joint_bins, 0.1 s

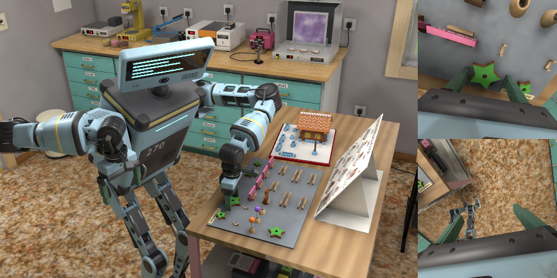R joints 33 114 16 127 123 -92 40, 328 -375 261, 0 0 -100, 0 -100 0, 110. L joints 126 17 -112 107 -87 69 108, 427 35 20, 0 0 -100, 34 -94 0, 77. Torso joints 405. Base. Camera 1237 -962 1012, -59 64 -49, 75 66 -4

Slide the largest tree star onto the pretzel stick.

128 128 128 128 128 128 128 255 128 127 127 129 126 128 130 85 128 128 128 128
